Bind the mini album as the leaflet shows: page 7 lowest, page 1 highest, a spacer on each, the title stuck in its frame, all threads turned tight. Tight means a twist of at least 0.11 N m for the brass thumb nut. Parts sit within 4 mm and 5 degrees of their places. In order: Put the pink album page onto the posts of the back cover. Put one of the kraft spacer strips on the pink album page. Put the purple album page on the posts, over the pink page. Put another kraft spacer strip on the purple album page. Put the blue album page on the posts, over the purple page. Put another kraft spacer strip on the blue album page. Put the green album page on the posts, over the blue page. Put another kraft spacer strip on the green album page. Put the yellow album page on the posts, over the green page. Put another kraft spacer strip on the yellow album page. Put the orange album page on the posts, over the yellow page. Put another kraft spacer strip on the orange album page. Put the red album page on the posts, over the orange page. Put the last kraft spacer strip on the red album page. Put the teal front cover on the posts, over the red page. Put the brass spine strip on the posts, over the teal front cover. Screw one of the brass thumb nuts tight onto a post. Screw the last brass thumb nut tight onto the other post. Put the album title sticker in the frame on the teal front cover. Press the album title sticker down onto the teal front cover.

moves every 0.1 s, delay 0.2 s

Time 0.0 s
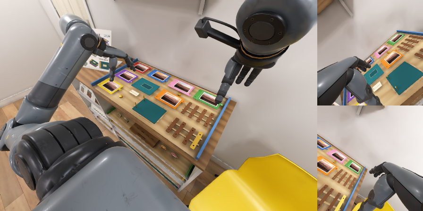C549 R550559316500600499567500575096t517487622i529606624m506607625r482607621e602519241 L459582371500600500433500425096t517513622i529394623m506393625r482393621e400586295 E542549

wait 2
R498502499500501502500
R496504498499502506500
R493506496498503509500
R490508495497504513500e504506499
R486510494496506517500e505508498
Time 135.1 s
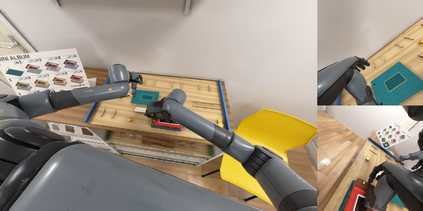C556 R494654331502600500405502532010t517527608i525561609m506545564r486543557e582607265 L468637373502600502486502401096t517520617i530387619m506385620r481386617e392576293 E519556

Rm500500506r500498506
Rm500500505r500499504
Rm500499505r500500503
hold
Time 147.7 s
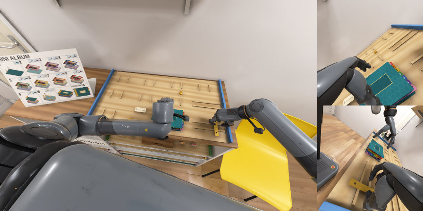C556 R582655320500600500405500530016t518524608i526569609m506544575r487540566e618591230 L514641331501600501485501401096t517513622i529395624m506392625r487460569e419606297 E519556

hold
hold
R499510500
R499518500
R499516500
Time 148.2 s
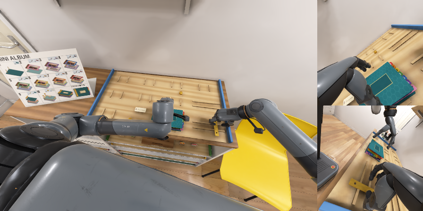C556 R582655321500600500405500530016t518524608i526569609m506544575r487540566e618591230 L514641331501600501485501401096t517513622i529394623m506393625r487459567e419606297 E519556

R499509500
R500504500
hold
hold
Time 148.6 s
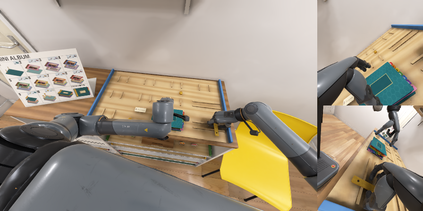C556 R581661320500600500405500530016t518524608i526569609m506544575r487540566e616593231 L514641331501600501485501401096t517513622i529394623m506393625r487459567e419606297 E519556

hold
R500500500t500505500i500495500
hold
Ri500495500
Ri500495500
Ri500495500
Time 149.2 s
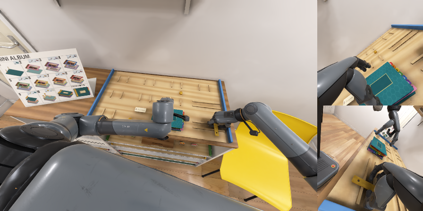C556 R581661320500600500405500530011t518527608i526566609m506544575r487540566e616593231 L514641331501600501485501401096t517513622i529394623m506393625r487459567e419606297 E519556

Rt500501500i500495500
Rt500502500i500495500
Rt500503500i500495500
Rt500501499i500498498
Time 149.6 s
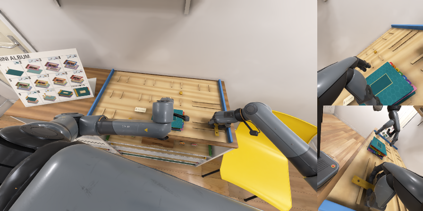C556 R581661320500600500405500530006t518529608i525560609m506544575r487540566e616593231 L514641331501600501485501401096t517513622i529394623m506393625r487459567e419606297 E519556

Rt501504497i500495496m500500497r500500498
Rt501508496i500493495r500500497
Rm500500497
Rt501509497i499491496m500500497r500500497
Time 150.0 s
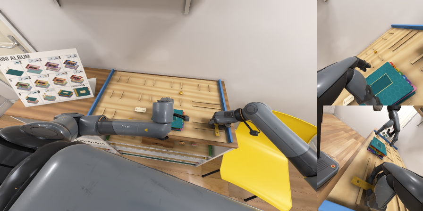C556 R582661320500600500405500530006t517529608i525559609m506544574r487540566e616593231 L514641331501600501485501401096t517513622i529394623m506393625r487459567e419606297 E519556

Rm500500497r500500497
Rm500500497
Rm500500497r500500497
hold
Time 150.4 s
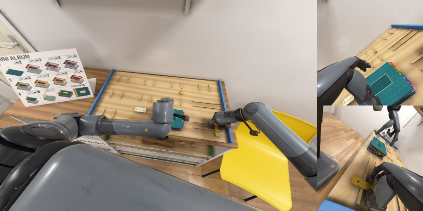C556 R582661320500600500405500530006t517529608i525559610m506544570r487540562e616593231 L514641331501600501485501401096t517513622i529394623m506393625r487459567e419606297 E519556

Rm500500497r500501497
hold
Rm500500497r500501498
hold
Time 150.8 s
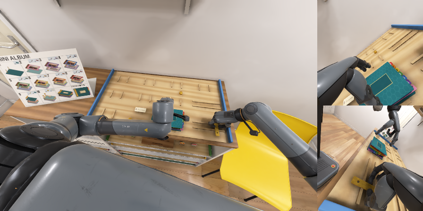C556 R581661320500600500405500530006t517529608i525559610m506544567r487540559e616593231 L514641331501600501485501401096t517513622i529394623m506393625r487459567e419606297 E519556

hold
R500497500m500501499r500501499 L499497510t500490502i499508502m500504500
R500493500 L498494521t500485502i499514502m500510500
R500485500 L497494535t500483501i499515501m500512500
R498477500 L496496546t500488500i499511500m500512500e500488515
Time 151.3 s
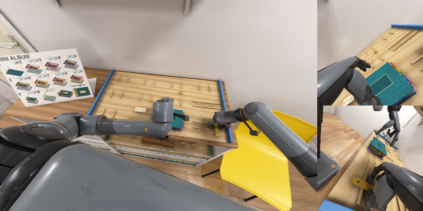C556 R581661320500600500405500530006t517529608i525559610m506544564r487542557e616593231 L513641333501600501485501401096t517511622i529395624m506393625r487459567e419606298 E519556

R489468502 L495497551t499490500i499509500m500512500e502487516
R478465504 L495497552500499500500t499488500i499510500m500512500e504488515
R465475506 L494497551t500485500i499510500m500512500
R455489507 L494497551500500500500t500487500i499510500m500512500
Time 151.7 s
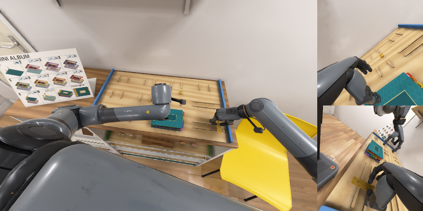C556 R579651321500600500405500530006t517529608i525559610m506545563r486542556e618590230 L512639351501600501485501401067t517493624i527412625m506408625r487459567e420601303 E519556

R450497508 L495497551500500500500t500491500i499512500m500512500
R450499509 L496497550t500499500i499508500m500512500
R450500508 L496498541t500498500i499507500m500505500
R450500508 L497498529t500497500m500505500
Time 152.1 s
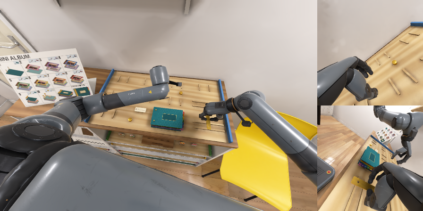C556 R562645324500600500405500530007t517529608i525558610m506545563r486542556e616592236 L510638373500600500486500401038t517478624i526425625m506423625r487459567e423597310 E519556

R450499507 L499499514t500495499i500505499m500502499
R450499507500501500500 Lt500499500i500501500m500503500
R450500507 Lt500499500m500501500
R450500508 Li500499500
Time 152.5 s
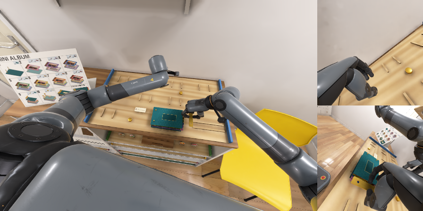C556 R540645327500600500405500530006t517529608i525558610m506545563r486542556e609598246 L508637386500600500486500401027t517475624i525432625m506431625r487459567e427594313 E519556

R451500508
R450500508
R450500507
R452501507
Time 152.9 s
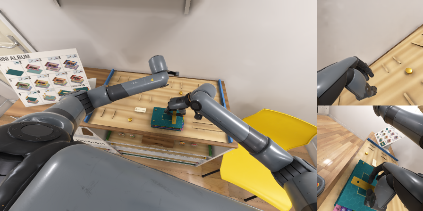C556 R518645331500600499405500531006t517529608i525558610m506545563r486542556e598602257 L508637386500600500486500401026t517475624i525432625m506432625r487459567e427594313 E519556

R462504506
R474507504
R487508501
R496507500
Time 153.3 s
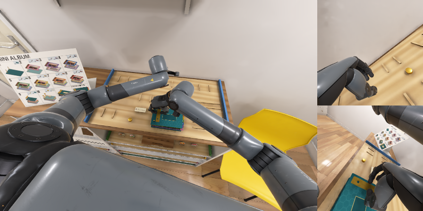C556 R499645334500600499405501531006t517529608i525558610m506545563r486542556e585604266 L508637386501600500486500401026t517475624i525432625m506432625r487459567e427594313 E519556

hold
R500502500
hold
R500500500
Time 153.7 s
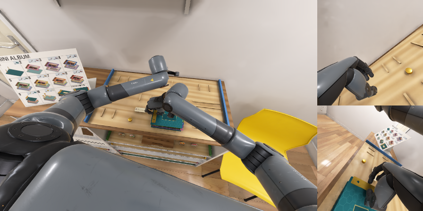C556 R495648334500600499405500531006t517529608i525558610m506545563r486542556e582605267 L508637386500600500486500401026t517475624i525432625m506432625r487459567e427594313 E519556

hold
hold
R500502500500500498500
R500504501499500497500
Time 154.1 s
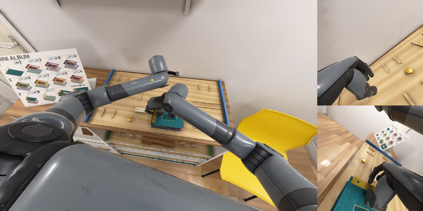C556 R495649334500600500405500531006t517529608i525558610m506545563r486542556e582605267 L508637386501600500486500401026t517475624i525432625m506432625r487459567e427594313 E519556

R500505501
R500505500
R500505500
R500505500
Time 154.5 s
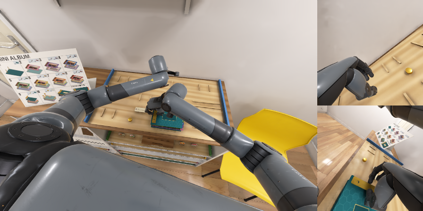C556 R495650334503600499405503531006t517529608i525558610m506545563r486542556e581605268 L508637386501600500486500401026t517475624i525432625m506432625r487459567e427594313 E519556

R500504500
hold
hold
hold
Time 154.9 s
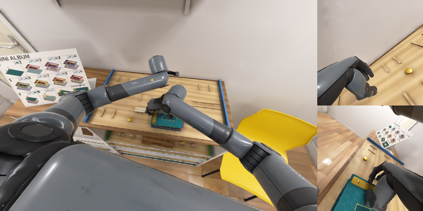C556 R495652335502600499405503531006t517529608i525558610m506545563r486542556e581605268 L508637386501600500486500401026t517475624i525432625m506432625r487459567e427594313 E519556

Rt501505498i500496498
Rt500499500i500499500
Ri500501500
Rt500498500i500502500
Rt500497500i500503500
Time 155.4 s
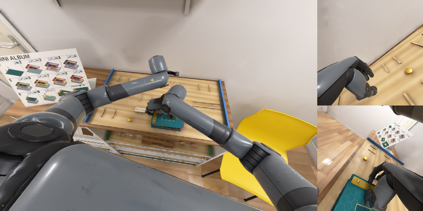C556 R495652334502600499405503531007t517528608i525558610m506545563r486542556e581605268 L508637386501600500486500401026t517475624i525432625m506432625r487459567e427594313 E519556

Rt500494500i501509500m500499505r500499504
Rt500497499m500498507r500498506
Rt500500499m500499508r500497507
Ri500502499m500500506r500499506
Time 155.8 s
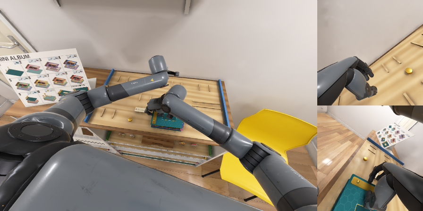C556 R495652334502600499405503531014t517524608i525564610m506544566r487542558e581605268 L508637386501600500486500401026t517475624i525432625m506432625r487459567e427594313 E519556

Rm500500505r500500504
Rm500500503r500501503
hold
Rr500500501
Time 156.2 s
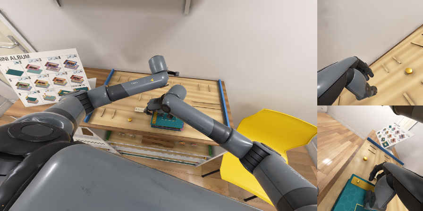C556 R495652334502600499405503531014t517525607i526568609m506543574r487540565e581605268 L508637386501600500486500401026t517475624i525432625m506432625r487459567e427594313 E519556

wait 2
R500497500 L500498500e499495502
R500491500e501490501 L500491500e499488502
R500483500e501482501 L500482500e500482501
R500477499e500478501 L500476499e500478501
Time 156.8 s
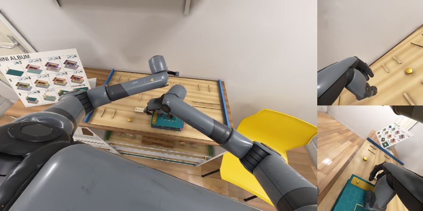C556 R495652334502600499405503531014t517525607i526568609m506544574r487540567e581605268 L508637386500600500486500401026t517475624i525432625m506432625r487459567e427594314 E519556

R500474499e500478501 L500474499e500477501
R500476499e500478501 L500476500e501478501
R500481500e500479500 L500481500e501480500
R500489500e499484499 L500489500e501485499
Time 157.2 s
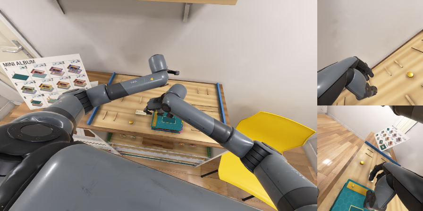C556 R495651335503600499405503531014t517525607i526568609m506544574r487540567e581606268 L508635386501600500486500401026t517475624i525432625m506432625r487459567e427594314 E519556

hold
hold
hold
hold
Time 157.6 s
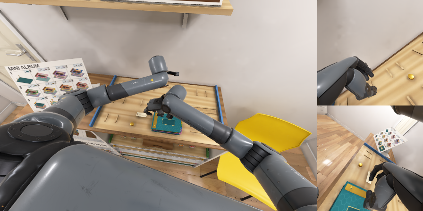C556 R495653334503600499405503531014t517525607i526568609m506544574r487540567e581605268 L508637386500600500486500401026t517475624i525432625m506432625r487459567e427594314 E519556

hold
R511499498500500501500
R523499496 L501501500
R536500494501500502500 L510505499
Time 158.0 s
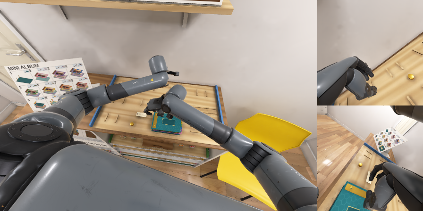C556 R495652334502600499405503531014t517525607i526568609m506544574r487540567e581605268 L508637386501600500486500401026t517475624i525432625m506432625r487459567e427594314 E519556

R546500493501500504500 L521511497
R551500492501500504500 L533517496500500501500
R552500493501499504500 L541522495
R551500493501499504500 L544525494
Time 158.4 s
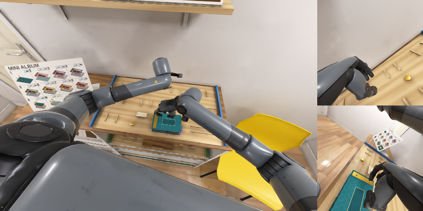C556 R512652332498600500405498531014t517525607i526568609m506544574r487540567e592605260 L514641386500600500486500401026t517475624i525432625m506432625r487459567e431595314 E519556

R550500493501500503500 L543528494e540506502
R550500492500500503500 L537533495
R550499492500500504500 L529537496
R550499493501500504500 L517534498500500500500
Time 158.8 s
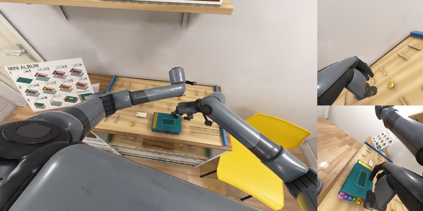C556 R534652329493600503405492530014t517525607i526568609m506544574r487540567e605601248 L533652383499600500486500401026t517474624i525432625m506432625r487459567e447598315 E519556

R548500493501499503500 L507528499
R539500494 L501519500
R527500496500500501500 L499511500
R514500498 L499505500
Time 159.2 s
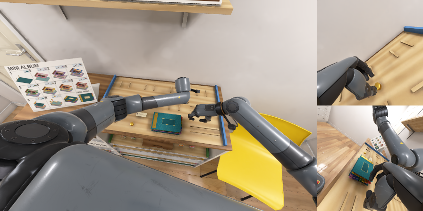C556 R555652326487599504405487530014t517525607i526568609m506544574r487540567e613596238 L539666382499600499485499401026t517474624i525432625m506432625r487459567e458601313 E519556

L499502500
R500500500
hold
hold
L499506500
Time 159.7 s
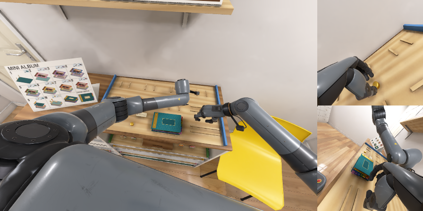C556 R560652325487599504406486530014t517525607i526568609m506544574r487540567e615594235 L539668382499600500485500401026t517474624i525432625m506432625r487459567e459602312 E519556

L499511500
L500513499
L500512500
L500510500
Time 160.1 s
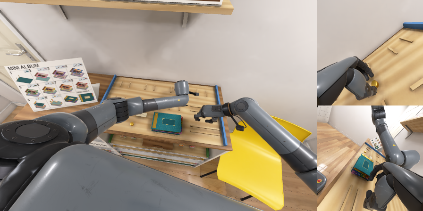C556 R560652325487599504406486530014t517525607i526568609m506544574r487540567e615594235 L539671382499600500485500401026t517474624i525432625m506432625r487459567e460602312 E519556

L500506500
hold
hold
hold
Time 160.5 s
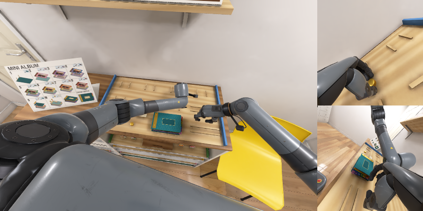C556 R560652325487599504406486530014t517525607i526568609m506544574r487540567e615594235 L539674382499600500485499401026t517474624i525432625m506432625r487459567e461603311 E519556

Lt500494500i500505500m500505500
hold
Li500505500m500505500
Lt500497499m500501499
Lt501491497i500504498m500503498r500500498
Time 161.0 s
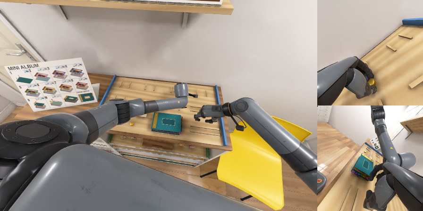C556 R560652325487599504406486530014t517525607i526568609m506544574r487540567e615594235 L539674382499600500485500401018t517471624i525436625m506436625r487459567e461603311 E519556

Lt502485495i499507497m500506497r500500497
Lt502484495i499508497
Lt502483494i499510497m500508497r500500497
Lt502482494i499511497m500508497r500500497
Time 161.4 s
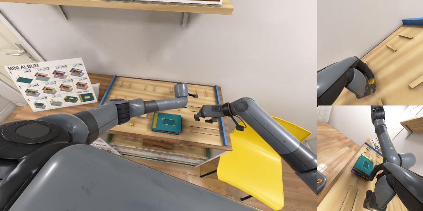C556 R560652325487599504406486530014t517525607i526568609m506544574r487540567e615594235 L539674382499600500485500401014t517468623i525437624m506438623r487459564e461603310 E519556

Lt502484495i499510497m500507497
Lt501489497i499508498m500505498r500500497
Rt500494500i500505500 L500498500i499507498
Rt500491501i501511501 L500495500t501490497m500504499r500500497
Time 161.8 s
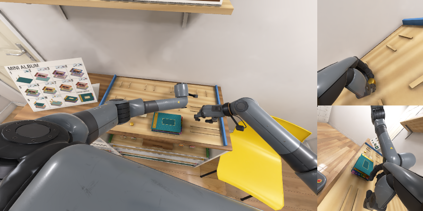C556 R560652325487599504406486530014t517525607i526568609m506544574r487540567e615594235 L539674382499600500485500401013t517467623i525437624m506438623r487459561e461603311 E519556

Rt500485508i501515508 L499489500r500499497e494496505
Rt500484514i501517516 L499480499i500506498
Rt500487513i501512513 L497471496t501490497
Rt500493508 L490462490r500499499
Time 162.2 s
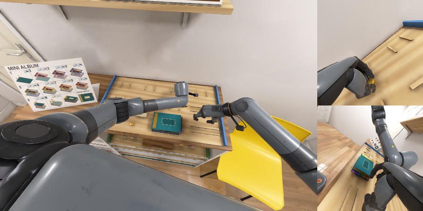C556 R560652325487599504406486530032t517514612i527581614m506544574r487540567e615594235 L539671382499600500485500401014t516468623i525437624m506438624r487459558e460602311 E519556

R495500500 L480464481
R486501501 L469478471t502488497i499508498m500506498e457504494
R474502503t500499500 L462491464t502486496m500506497r500499500e452506487
R463503505t500499500 L460498461e453506482
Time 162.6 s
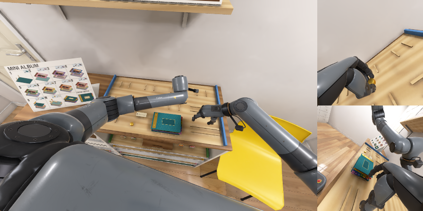C556 R559652325487599504406486530046t517504623i528590624m506544574r487540567e615594235 L533656376500600500485500401014t516468623i525437624m506438624r486458556e449602313 E519556

R457508506 L460501461e455504479
R458514505 L460502462t502487496m500505498e456502478
R467518504 L461501462e457499476
R482518502 L461501461499499501500e458495474
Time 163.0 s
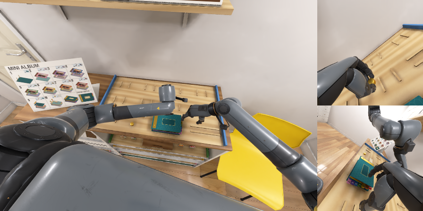C556 R543655327487599504406486530047t517503623i528590624m506544575r487540567e610599240 L516655360500600500485500401014t517468623i525437625m506438623r486457557e429604305 E519556

R494516500 L465503465e464492476
R499512499 L473507473e473494481
R501508499 L483509482t502488496e483497486
R501507500 L492509492t501490497i499506498m500504499e493499493
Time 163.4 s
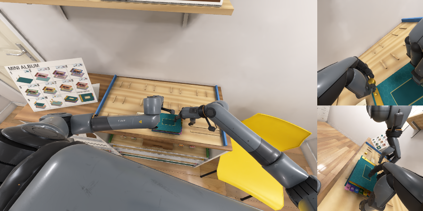C556 R536662328487599504406486530047t517503623i527590624m506544575r487540567e605603244 L501656345499600500486500401014t517468623i525437625m506438623r486457557e412602295 E519556

R501506501 L498507498t501493498i500505498m500503499
R500504500 Lt501492498
R500502500 L500502500
Lt501491498i500506499
